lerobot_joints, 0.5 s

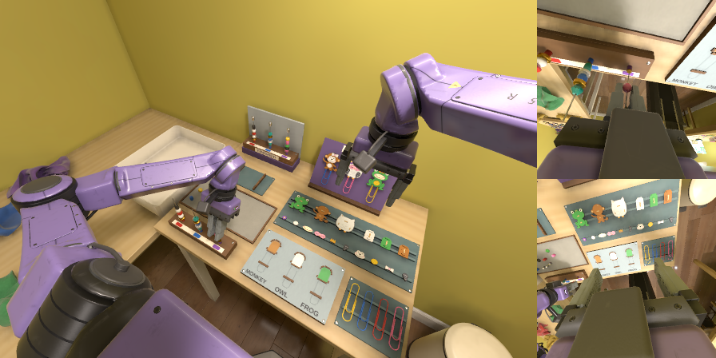R joints 134 1 57 77 114 93 -151, 487 39 286, 0 0 -100, 0 -100 0, 94. L joints 29 78 138 121 43 132 172, 319 340 73, -42 -1 -91, 2 -100 0, 15. Torso joints 769. Base. Camera 117 42 653, 57 36 -74, 53 -85 0
{"right_j1.pos": 134.4, "right_j2.pos": 1.3, "right_j3.pos": 57.1, "right_j4.pos": 77.4, "right_j5.pos": 113.8, "right_j6.pos": 92.7, "right_j7.pos": -151.1, "right_grip.pos": 100, "left_j1.pos": 29.5, "left_j2.pos": 78.1, "left_j3.pos": 138.5, "left_j4.pos": 120.7, "left_j5.pos": 42.8, "left_j6.pos": 132.4, "left_j7.pos": 172.4, "left_grip.pos": 16, "t1.pos": 769.4, "forward.pos": 0.0, "left.pos": 0.0, "turn_left.pos": 0.0}

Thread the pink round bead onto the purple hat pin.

{"right_j1.pos": 134.2, "right_j2.pos": 1.3, "right_j3.pos": 57.0, "right_j4.pos": 77.5, "right_j5.pos": 113.8, "right_j6.pos": 92.5, "right_j7.pos": -151.0, "right_grip.pos": 100, "left_j1.pos": 21.6, "left_j2.pos": 75.0, "left_j3.pos": 142.8, "left_j4.pos": 118.9, "left_j5.pos": 39.0, "left_j6.pos": 130.3, "left_j7.pos": 172.5, "left_grip.pos": 11, "t1.pos": 770.4, "forward.pos": -0.1, "left.pos": 0.0, "turn_left.pos": 0.0}
